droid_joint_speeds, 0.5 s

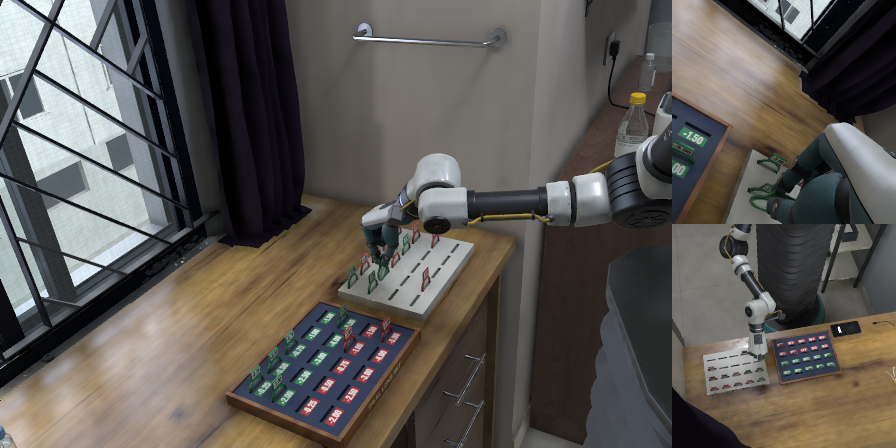R joints -1 36 87 14 -51 36, 443 -508 865, 6 -3 -100, 87 -49 7, 0, tips 15 38 125, 17 52 126, 6 43 68, -10 40 61, -21 39 55. Torso joints 447. Base. Camera 315 503 1531, 18 -85 -50, -98 -15 -9

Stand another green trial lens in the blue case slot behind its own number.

[0.53, -0.41, -0.40, -0.30, -0.09, -0.23, 1.00, 0.000, 0.000, 0.000, 0.000, 0.000, 0.000, 0.000, 0.002, -0.003, -0.002, 0.003, -0.004, 0.000, 0.002, -0.001, 0.000, 0.000, 0.000, 0.000]
